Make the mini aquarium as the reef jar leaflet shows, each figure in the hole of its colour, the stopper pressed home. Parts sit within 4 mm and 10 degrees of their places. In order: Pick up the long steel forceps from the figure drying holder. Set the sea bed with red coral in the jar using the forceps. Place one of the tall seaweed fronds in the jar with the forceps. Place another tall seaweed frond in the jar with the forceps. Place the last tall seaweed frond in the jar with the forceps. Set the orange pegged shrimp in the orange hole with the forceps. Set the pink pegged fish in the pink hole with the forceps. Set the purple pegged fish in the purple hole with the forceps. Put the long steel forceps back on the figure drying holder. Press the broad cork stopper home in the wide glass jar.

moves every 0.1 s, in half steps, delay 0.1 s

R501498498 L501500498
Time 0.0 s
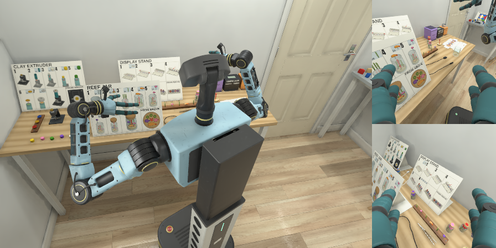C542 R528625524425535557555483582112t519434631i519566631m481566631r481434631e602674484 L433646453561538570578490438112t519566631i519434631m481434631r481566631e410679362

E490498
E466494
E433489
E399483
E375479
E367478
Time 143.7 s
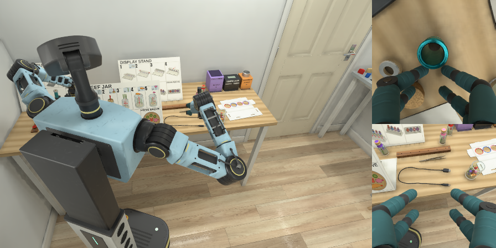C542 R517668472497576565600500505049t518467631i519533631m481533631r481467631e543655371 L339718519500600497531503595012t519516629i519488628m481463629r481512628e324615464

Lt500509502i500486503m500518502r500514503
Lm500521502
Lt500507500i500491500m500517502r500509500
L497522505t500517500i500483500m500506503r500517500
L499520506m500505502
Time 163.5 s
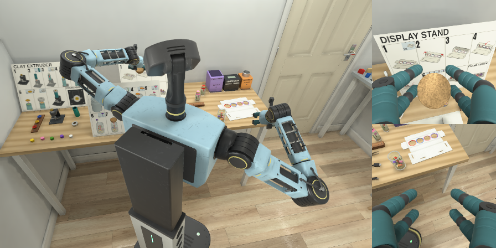C542 R599668454508576564599500488049t518467631i519533631m481533631r481467631e607655349 L432650554501565576600500499033t519525631i519475632m481469632r481532632e388598452

B503492497
B503492497
B504491497
B504490496
B504489496
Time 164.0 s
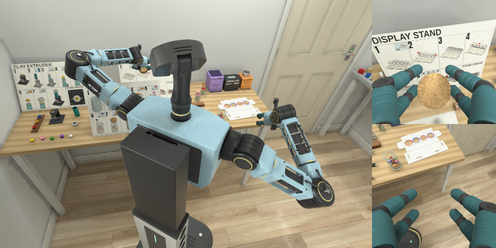C542 R604668453508576564599500487049t518467631i519533631m481533631r481467631e611655348 L438650555501565576600500498033t519525631i519475632m481469632r481532632e392598452

B504490496
B504491496
B503491496
B503491496
B503492497
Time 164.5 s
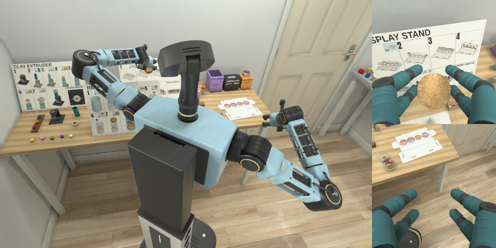C542 R610668451509576564599500485049t518467631i519533631m481533631r481467631e616655345 L445650555502565576600500497033t519525631i519475632m481469632r481532632e399598453

B503494498
B502496498
B501497499
hold
B500499500
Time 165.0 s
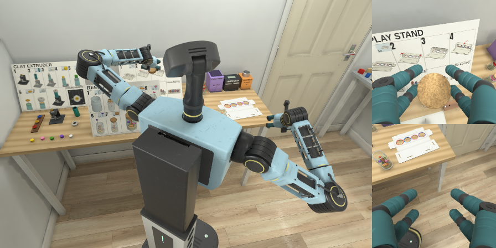C542 R614668449510576564599500484049t518467631i519533631m481533631r481467631e619655344 L450650555503565576600500496033t519525631i519475632m481469632r481532632e403598454

B501498499
B502496498
B502495498
B502494498
B503493497
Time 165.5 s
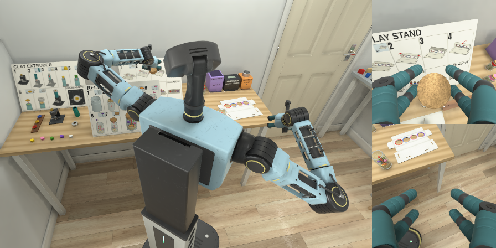C542 R616668449510576564599500484049t518467631i519533631m481533631r481467631e620655344 L452650555503565576600500496033t519525631i519475632m481469632r481532632e404598454

B504491496
B504490496
B504490496
B504490496
B504490496
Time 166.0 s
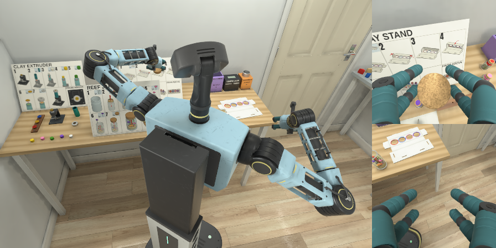C542 R621668447511576563599500483049t518467631i519533631m481533631r481467631e624655341 L459650555504565575600500495033t519525631i519475632m481469632r481532632e410598454

B504490497
B504491497
B503492497
B503493497
B502494497
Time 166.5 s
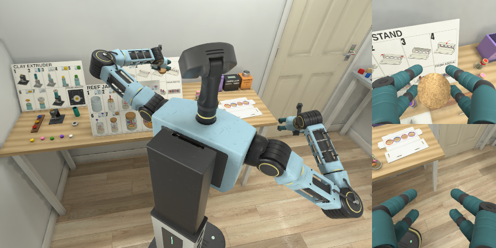C542 R627668444512576563598500482049t518467631i519533631m481533631r481467631e629655339 L467650555505565575600500493033t519525631i519475632m481469632r481532632e416598455

B502496498
hold
B501499500
B500498500
B501497499
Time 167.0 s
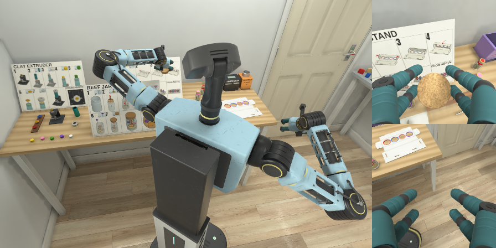C542 R630668443512576563598500481049t518467631i519533631m481533631r481467631e631655338 L470650554506565575600500493033t519525631i519475632m481469632r481532632e419598455

B501496498
B502495498
B503494497
B503492497
B503491496
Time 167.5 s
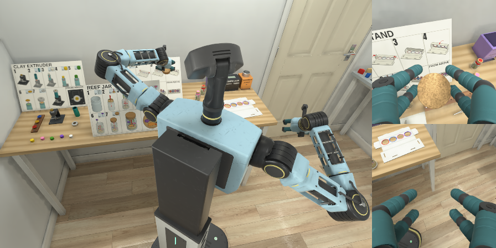C542 R632668442512576563598500480049t518467631i519533631m481533631r481467631e633655337 L473650554506565575600500492033t519525631i519475632m481469632r481532632e421598455

B504490497
B504490496
B504490496
B504490496
B504491496
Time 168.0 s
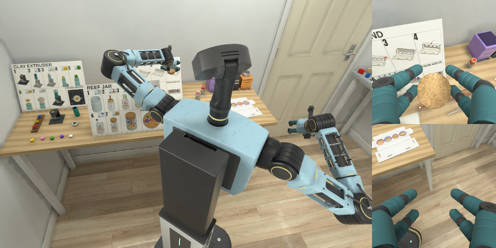C542 R639668440513576563598500479049t518467631i519533631m481533631r481467631e637655335 L481650554507565575600500491033t519525631i519475632m481469632r481532632e428598456

B504491496
B503492497
B503493498
B502495498
B502496498
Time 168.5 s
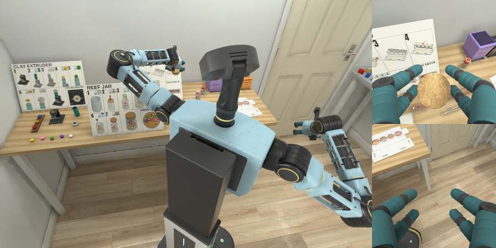C542 R644668438514576563598500478049t518467631i519533631m481533631r481467631e642655333 L487650554508565575599500490033t519525631i519475632m481469632r481532632e433598456

hold
hold
B501498499
B502495498
B503492497
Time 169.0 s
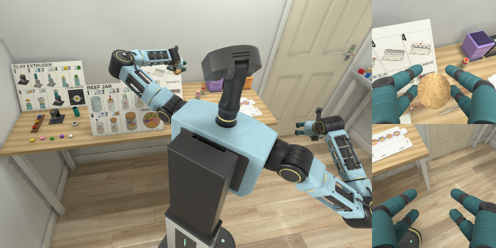C542 R645668437514576563597500478049t518467631i519533631m481533631r481467631e643655332 L489650554508565575599500489033t519525631i519475632m481469632r481532632e435598456

B504490496
B505488495
B505486495
B506485495
B506484494
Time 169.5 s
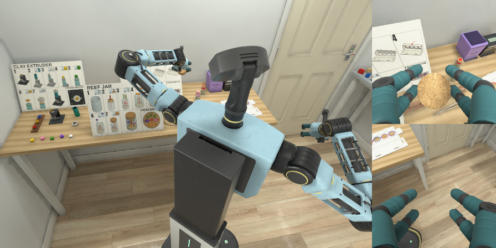C542 R652668434515576563597500476049t518467631i519533631m481533631r481467631e648655329 L497650553509565575599500488033t519525631i519475632m481469632r481532632e442598456

B506484493
B506485494
B506486494
B505487495
B505488495
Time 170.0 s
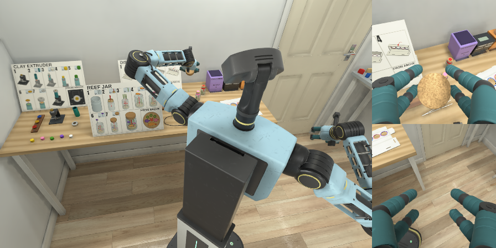C542 R662668430516576562597500474049t518467631i519533631m481533631r481467631e655655325 L510650552511565575599500486033t519525631i519475632m481469632r481532632e452598456

B504490497
B503493497
hold
hold
hold
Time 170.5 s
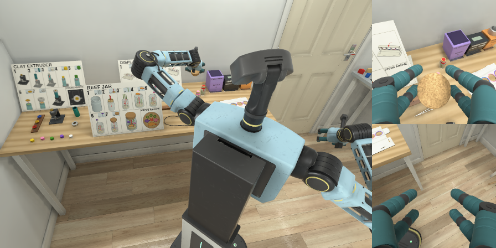C542 R667668427517576562596500473049t518467631i519533631m481533631r481467631e659655322 L517650551512565575599500485033t519525631i519475632m481469632r481532632e457598456

hold
hold
hold
L517512489498504502500
L534528483494508501500
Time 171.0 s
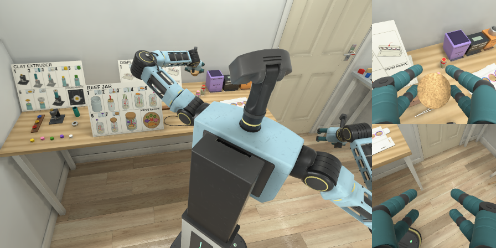C542 R667668427517576562596500473049t518467631i519533631m481533631r481467631e659655322 L516650551512565575599500485033t519525631i519475632m481469632r481532632e457598456

L561550472489514502500
L583568465487518503500
L599580458485522503500e538520551
L606586456483524504500e554502555
L608588454483526504500e570484554
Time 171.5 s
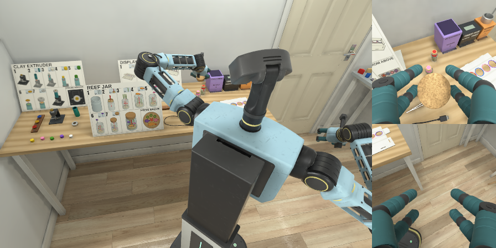C542 R666668427517576562596500473049t518467631i519533631m481533631r481467631e659655322 L527659547516570569597500477033t519525631i519475632m481469632r481532632e460602462

L611590453483526504500
L613590451483528504500
L615590449483528504500
L615590449482528506500
L613588449482526506500
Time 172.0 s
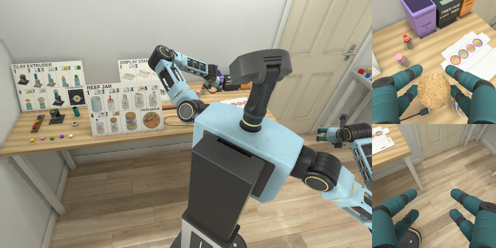C542 R667668427517576562596500473049t518467631i519533631m481533631r481467631e659655322 L548676539523578558592501462033t519525631i519475632m481469632r481532632e476598473

L602578453485524505500
L587566460487520505500
L562550470491516502500
L537534481494510501500
L519520490
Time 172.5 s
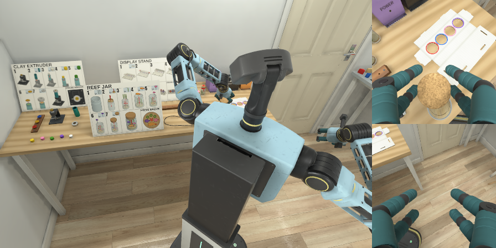C542 R667668427517576562596500473049t518467631i519533631m481533631r481467631e659655322 L567690531527584547586501449033t519525631i519475632m481469632r481532632e495599480

hold
hold
hold
hold
L492502490
L484506480
